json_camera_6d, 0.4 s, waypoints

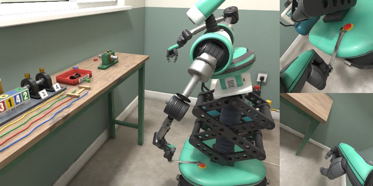R 245 -247 1721, 3 92 38, -85 -17 50, 17, tips 15 24 125, 15 69 125, 6 44 75, -10 40 67, -21 39 60. L 186 419 1425, -2 91 41, -75 25 -61, 0, tips 21 -45 80, 17 -48 125, 6 -44 74, -10 -40 66, -22 -39 59. Base. Camera 1227, 1 -92 -40
{"right": {"position": [0.245, -0.247, 1.721], "rotation": [-0.525, 0.341, -0.780, -0.851, -0.174, 0.496], "gripper": 0.017, "thumb": [0.015, 0.024, 0.125], "index": [0.015, 0.069, 0.125], "middle": [0.006, 0.044, 0.075], "ring": [-0.010, 0.040, 0.067], "little": [-0.021, 0.039, 0.060]}, "left": {"position": [0.186, 0.419, 1.425], "rotation": [0.657, 0.318, -0.684, -0.754, 0.255, -0.605], "gripper": 0.000, "thumb": [0.021, -0.045, 0.080], "index": [0.017, -0.048, 0.125], "middle": [0.006, -0.044, 0.074], "ring": [-0.010, -0.040, 0.066], "little": [-0.022, -0.039, 0.059]}, "base": [0.000, 0.000, 0.000]}

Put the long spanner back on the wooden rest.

{"right": {"position": [0.245, -0.247, 1.721], "rotation": [-0.525, 0.341, -0.780, -0.851, -0.174, 0.496], "gripper": 0.017, "thumb": [0.015, 0.025, 0.124], "index": [0.015, 0.069, 0.125], "middle": [0.006, 0.044, 0.075], "ring": [-0.010, 0.040, 0.067], "little": [-0.021, 0.039, 0.060]}, "left": {"position": [0.182, 0.431, 1.399], "rotation": [0.687, 0.307, -0.658, -0.726, 0.268, -0.633], "gripper": 0.000, "thumb": [0.022, -0.045, 0.081], "index": [0.017, -0.048, 0.124], "middle": [0.007, -0.044, 0.074], "ring": [-0.010, -0.040, 0.066], "little": [-0.022, -0.039, 0.059]}, "base": [0.000, 0.000, 0.000]}
